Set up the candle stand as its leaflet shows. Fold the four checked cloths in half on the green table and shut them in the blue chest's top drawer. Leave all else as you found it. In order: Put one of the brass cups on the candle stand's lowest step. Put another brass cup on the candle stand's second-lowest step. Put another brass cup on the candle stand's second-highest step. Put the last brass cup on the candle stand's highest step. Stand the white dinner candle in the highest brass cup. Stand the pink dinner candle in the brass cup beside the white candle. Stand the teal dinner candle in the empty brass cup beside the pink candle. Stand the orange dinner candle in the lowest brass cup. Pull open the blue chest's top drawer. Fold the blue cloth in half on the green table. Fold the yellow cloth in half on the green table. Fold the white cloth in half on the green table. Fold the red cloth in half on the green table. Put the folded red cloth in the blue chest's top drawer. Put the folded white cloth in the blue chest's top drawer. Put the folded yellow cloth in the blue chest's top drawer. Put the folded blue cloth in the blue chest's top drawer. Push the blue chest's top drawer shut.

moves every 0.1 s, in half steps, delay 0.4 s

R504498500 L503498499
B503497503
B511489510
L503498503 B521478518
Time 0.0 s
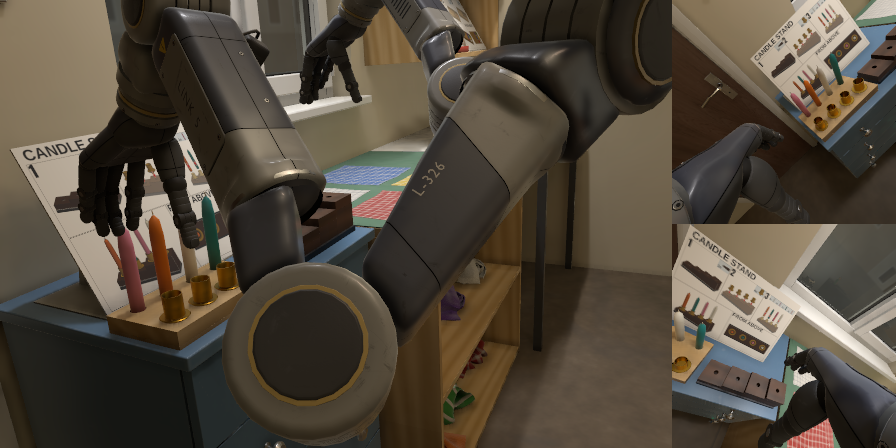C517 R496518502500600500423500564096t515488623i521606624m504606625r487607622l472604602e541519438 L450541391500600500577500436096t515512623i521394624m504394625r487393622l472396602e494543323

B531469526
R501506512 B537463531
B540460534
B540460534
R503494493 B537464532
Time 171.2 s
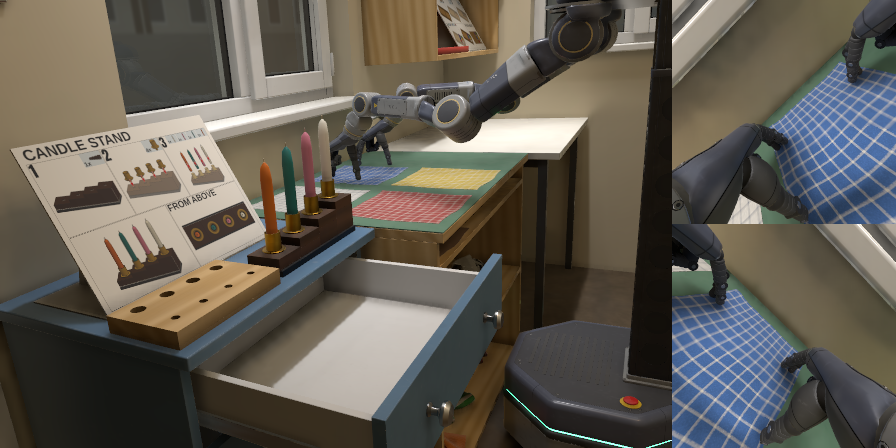C517 R526586705499600501406499534095t515492624i525601625m506602626r491541566l479540559e630539693 L500586660499600501579501438095t515510624i526400626m506400628r490459562l479461558e570542583

hold
hold
hold
hold
hold
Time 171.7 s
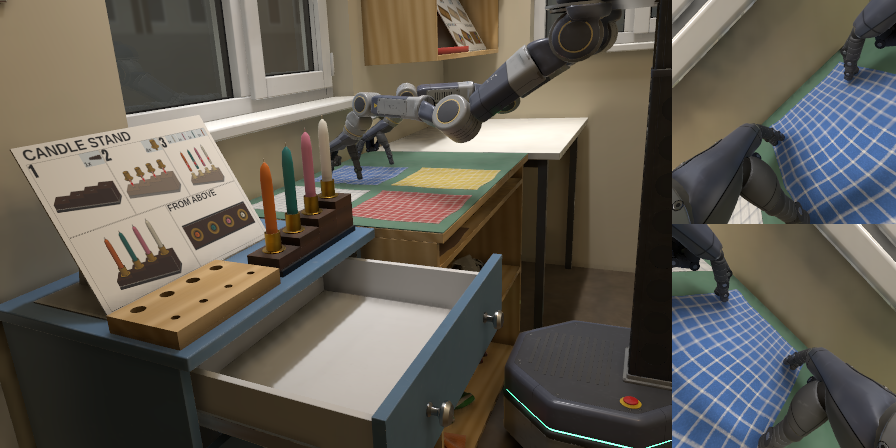C517 R526586705499600501406499534096t515488623i524606624m506606625r491541566l479540559e630539693 L500586660499600501579501438096t515512623i524394624m506393625r490460565l478461559e570542583

hold
hold
hold
hold
R501498498 L502498501
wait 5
R500498500
hold
R501498498
L502498501
hold
hold
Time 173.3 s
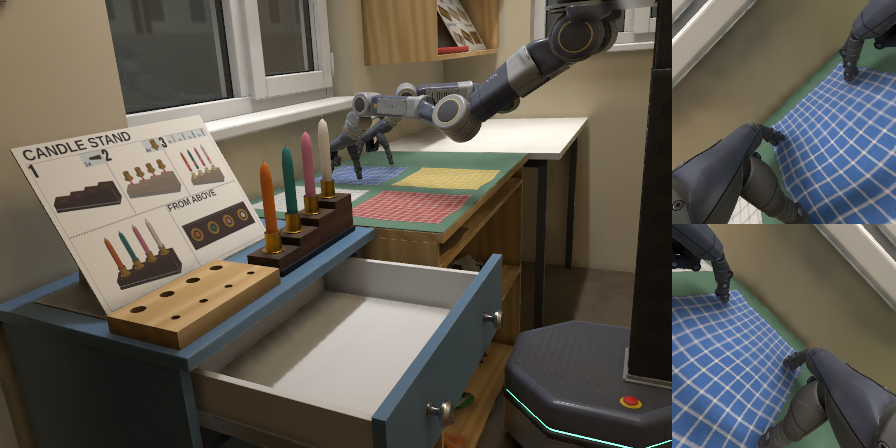C517 R526586705499600501406499534096t515488623i524606624m506606625r491541566l479540559e630539693 L500586661499600501579501438096t515512623i524394624m506393625r490460566l478461559e570542583

hold
hold
R501500498
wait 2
L502498501
hold
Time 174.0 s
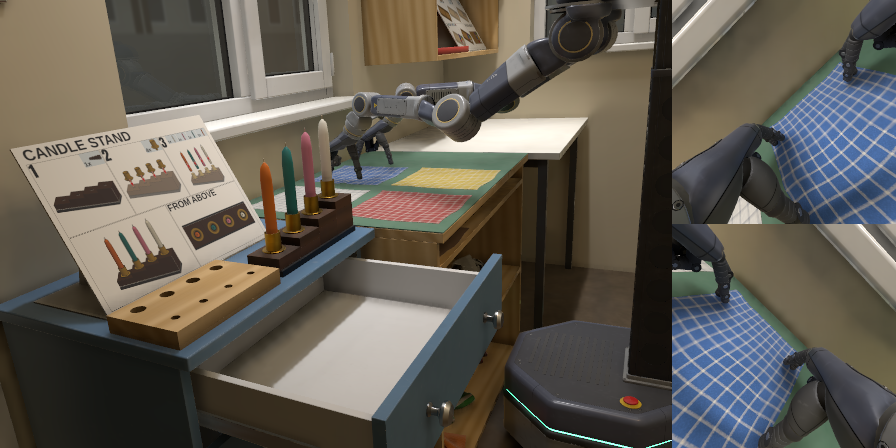C517 R526586705499600501406499534096t515488623i524606624m506606625r491541566l479540559e630539693 L500586661499600501579501438096t515512623i524394624m506393625r490460566l478461559e570541583

R500498500
hold
hold
hold
L503500499
R503500499 L503502499
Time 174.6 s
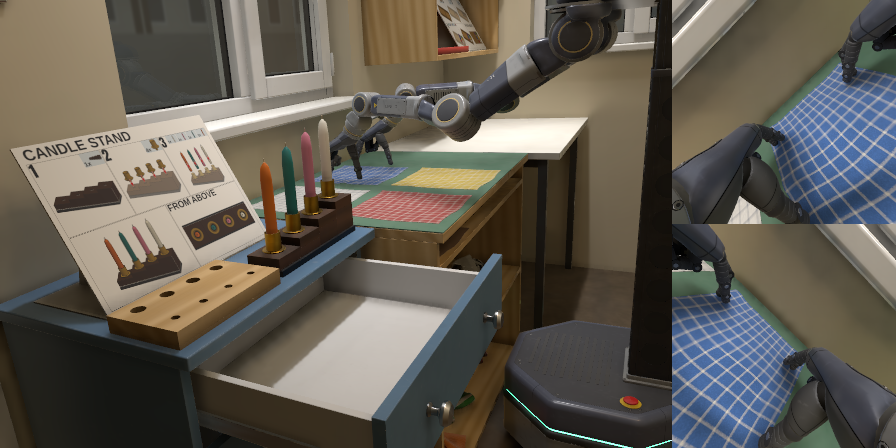C517 R525586705499600501406499534096t515488623i524606624m506606625r491541566l479540559e629539692 L500586661499600501579501438096t515512623i524394624m506393625r490460566l478461559e570541583

R503504499 L503504499
R503506499 L501504498
R503504497 L501504498
R503504497 L503504499
R503506499 L503506497
R503506499 L503506497
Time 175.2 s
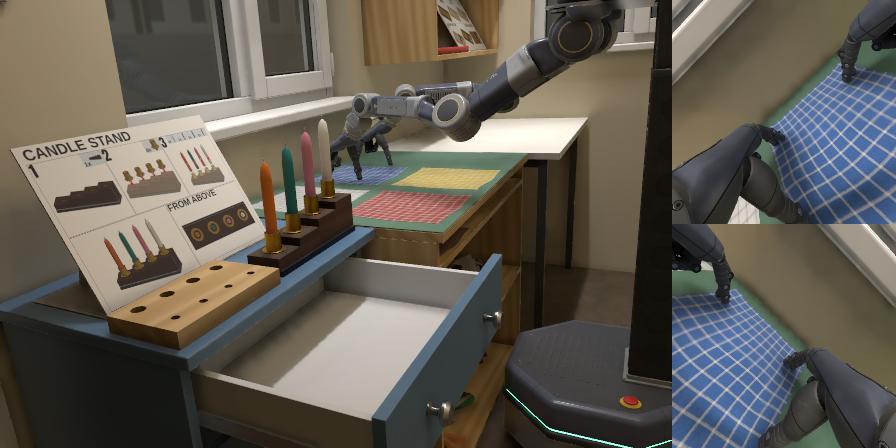C517 R525587705499600501406499534096t515488623i524606624m506606625r491541566l479540559e629539692 L500587661499600501579501438096t515512623i524394624m506393625r490460566l478461559e570541583

R503504499 L501504498
R503504499 L503504499
hold
hold
hold
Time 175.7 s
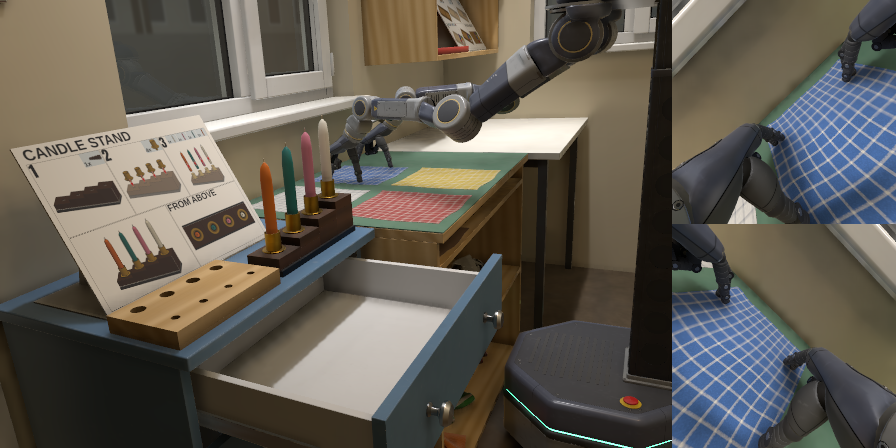C517 R525588704499600501406499534096t515488623i524606624m506606625r491541566l479540559e629539692 L500588661499600501579501438096t515512623i524394624m506393625r490460566l478461559e571542583

Lm501501500
hold
hold
Rm500501501 Lm501501501
Lt501501500
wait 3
Lt500499500
hold
Rt500514502i500489501m500492500 Lt499487502i500512501m500509500
Rt500518502i500486501m500489500 Lt499482502i500515501m500512500
R503506499t500516501i500487500m500489500 L501502498i500513500m500512500
Rt501506500i500496500m500488500 Lt500488500i500505500m500512500
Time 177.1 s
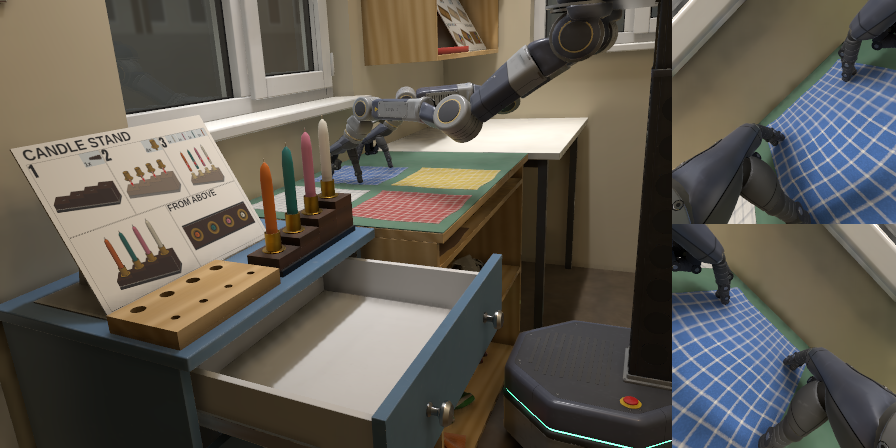C517 R525588704498600501406498534096t515488623i524606624m506606626r491541566l479540559e629539692 L500589661499600501579502438096t516512623i524394624m506393625r490460566l478461559e571542584

Rt501501500i500495500m500488500 Lt500494500i500505500m500511500
R502506501t501505500i500499500m500499500 L500504500t500494500m500505500
Rt501518500i500494500m500496500r499500499l500500499 Lm500505500
Rt502531498i499489500m500490500r499500497l500500497 Lt501492500i500502500m500503500
Rt502538495i499484499m500484499 Lt501481500i499508500m500508500r500500498l501500498
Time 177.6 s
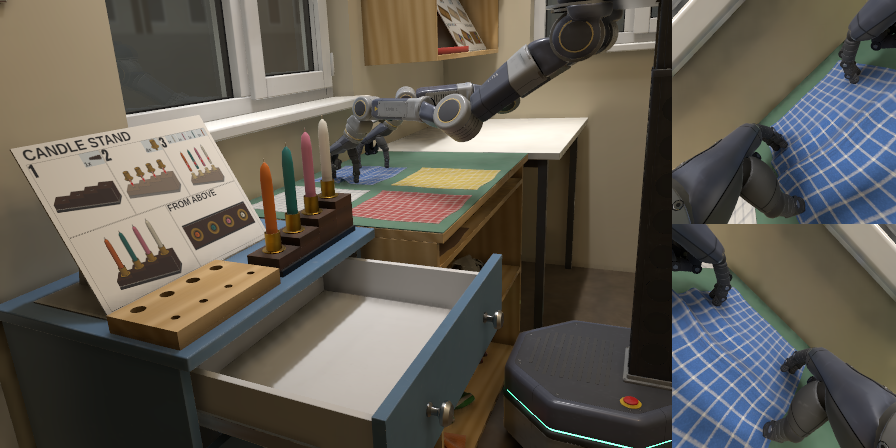C517 R525588704499600501406499534078t514501624i523590625m506598625r491541566l479540559e629539692 L500588661499600501579501438076t515498624i524410625m506405625r490460566l478461559e571542584

Ri499486499m500486499r500500497l501501498 Lt502472498i499513500m500513499r500500497
Rt501515497i500488499m500490499r500500497l501501498 Lt502477498i499510499r500500497l501499497
Rt499473504i501510500m500506501r500500502l500500502 Lt501485498i500507499m500507499r500500497
Rt499469505i501515500r500500502l500499502 Li500506499m500504500r500500497l501500498
Ri501517500r500500502 Lt500502501r500500497l500500498
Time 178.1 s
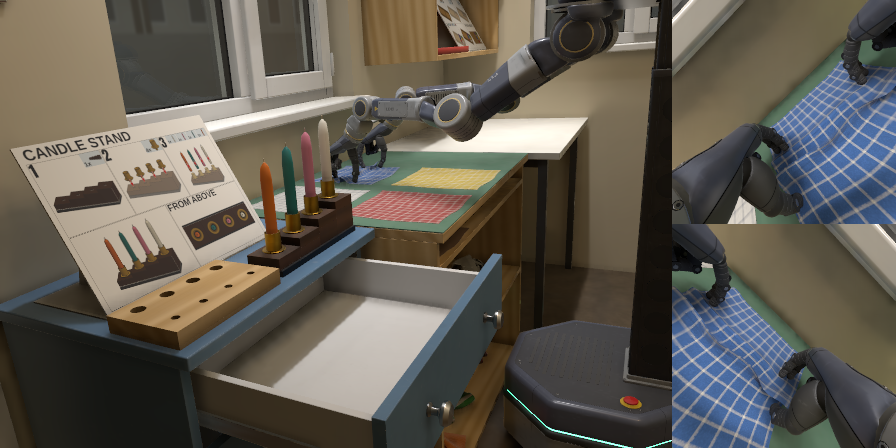C517 R525588704499600501406499534044t515523623i523579625m506585625r490540563l478540557e629539692 L500588661499600501579501438065t514493624i524416625m506411625r490460565l479461559e571542584

Rt499482500i501506500m500503500r500500502l500500502 Lt500504501i500504500r500500497l500500498
R503498499500500500500t499483500i500498500r500500502 L503498499500500500500r500499498
Rt499483499r500500502 Lt500503501i500502501m500501501l500499499
Rt500488499l501499501 Lr500499501l500499500
Rt500501500i500499500 Lt500501500i500502500m500501500l500500501
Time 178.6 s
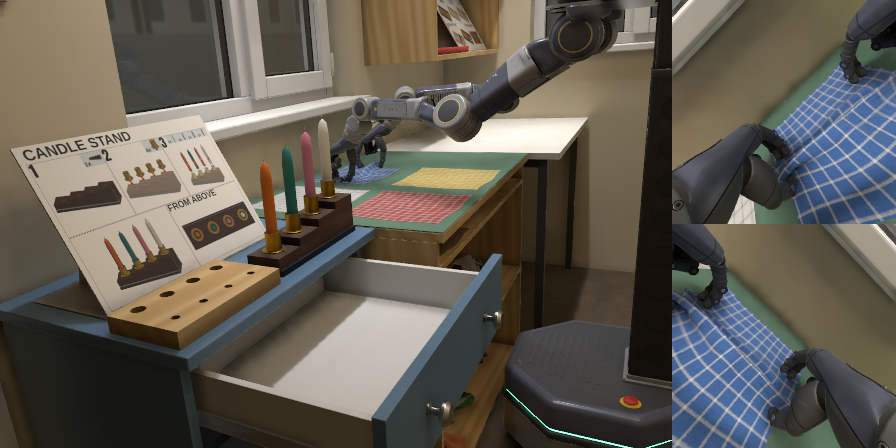C517 R524588705499600501406498534054t516518624i524589625m506585625r490540564l478540557e629539692 L500589662499600501579502438033t516473623i523426625m506424624r490460561l479460555e571542584

Rt500506501 Lt500499500i500503500m500502500
Rt500507501
Rt500498500i500506500m500506500 Lt500501501i500502500m500501500
R503502499t501487500i500514500m500515500 L503504497t499509502i501493501m500492501r500500502l501500502
R505506498t501481498i500518499m500518500 L504506495498500499500t499524502i501481502m500477502r500501504l500500503
